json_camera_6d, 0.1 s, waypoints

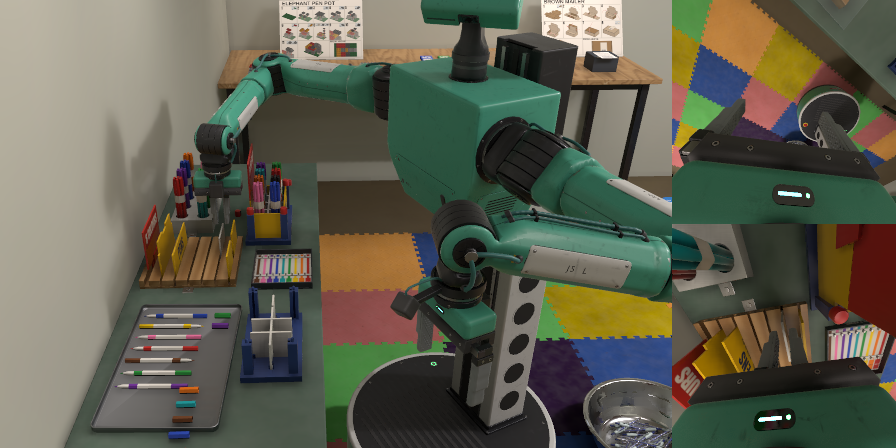R -284 -14 1618, 0 88 48, 100 -2 4, 16. L 154 197 893, 0 88 48, -44 -43 79, 110. Base. Camera 850, 0 -88 -48
{"right": {"position": [-0.284, -0.014, 1.618], "rotation": [-0.040, -0.479, 0.877, 0.999, -0.016, 0.037], "gripper": 0.016}, "left": {"position": [0.154, 0.197, 0.893], "rotation": [-0.898, 0.211, -0.385, -0.439, -0.432, 0.788], "gripper": 0.110}, "base": [0.000, 0.000, 0.000]}

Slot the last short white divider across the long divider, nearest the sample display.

{"right": {"position": [-0.285, -0.013, 1.618], "rotation": [-0.045, -0.481, 0.876, 0.999, -0.014, 0.044], "gripper": 0.016}, "left": {"position": [0.155, 0.197, 0.893], "rotation": [-0.898, 0.210, -0.386, -0.439, -0.432, 0.788], "gripper": 0.110}, "base": [0.000, 0.000, 0.000]}
